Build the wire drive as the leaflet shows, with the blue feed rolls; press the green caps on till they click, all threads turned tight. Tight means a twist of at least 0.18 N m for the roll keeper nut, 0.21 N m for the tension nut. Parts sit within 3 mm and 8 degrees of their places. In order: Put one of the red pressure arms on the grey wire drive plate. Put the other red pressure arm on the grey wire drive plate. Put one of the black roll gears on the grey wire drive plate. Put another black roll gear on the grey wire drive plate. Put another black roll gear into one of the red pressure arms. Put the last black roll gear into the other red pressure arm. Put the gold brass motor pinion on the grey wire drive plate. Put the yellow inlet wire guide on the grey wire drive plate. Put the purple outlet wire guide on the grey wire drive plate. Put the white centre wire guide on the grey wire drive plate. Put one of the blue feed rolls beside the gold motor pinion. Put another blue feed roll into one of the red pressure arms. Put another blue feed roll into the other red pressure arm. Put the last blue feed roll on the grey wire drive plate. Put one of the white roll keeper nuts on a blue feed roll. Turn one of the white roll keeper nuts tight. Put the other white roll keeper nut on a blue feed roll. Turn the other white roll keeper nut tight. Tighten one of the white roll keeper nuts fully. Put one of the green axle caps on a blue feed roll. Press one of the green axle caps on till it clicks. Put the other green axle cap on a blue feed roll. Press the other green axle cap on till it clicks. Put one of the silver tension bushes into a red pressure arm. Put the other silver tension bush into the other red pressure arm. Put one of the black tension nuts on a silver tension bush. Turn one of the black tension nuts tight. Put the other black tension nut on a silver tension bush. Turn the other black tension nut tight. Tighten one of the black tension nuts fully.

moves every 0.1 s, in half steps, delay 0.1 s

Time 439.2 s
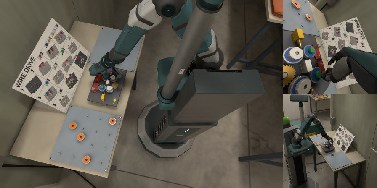C566 R452716372493596528403500475020t516522624i515571625m507544574e527587363

R488502540500508500500
R499502550500510500500i500496500
R483500534i500494500
R451500503500498500500i500492500
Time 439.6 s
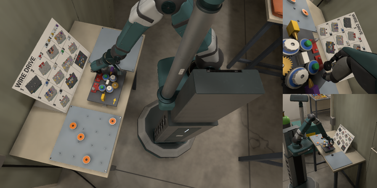C566 R454716379495596528402500481022t516523624i515577626m507544574e527587366

R460500478500494500500i500497500
R499500470500494500500i500500499
R511498463501492502500i500501500
R502498455500492500500t507507500
